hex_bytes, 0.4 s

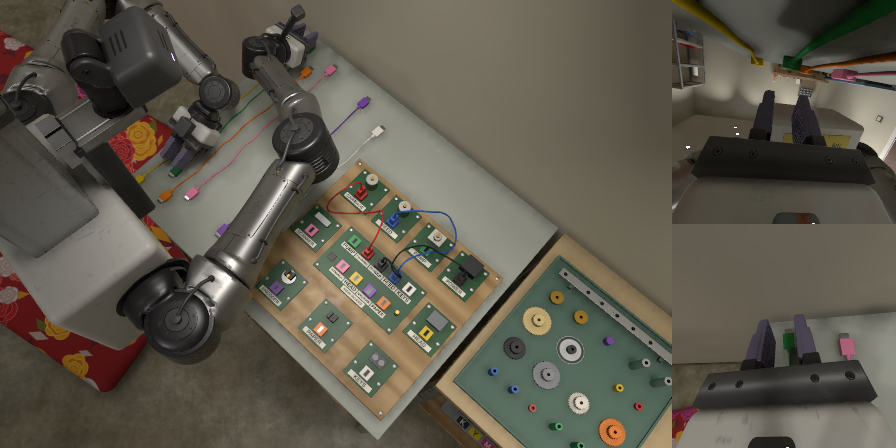R -58 1124 889, 57 44 69, 77 0 -63, 27. L -340 1129 569, -61 43 -66, 74 0 -68, 25. Base. Camera 1185, 1 94 35, 100 -1 0

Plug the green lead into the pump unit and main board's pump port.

7D47F88168498427D0B738197FE8137E97E57F1BCB800800800
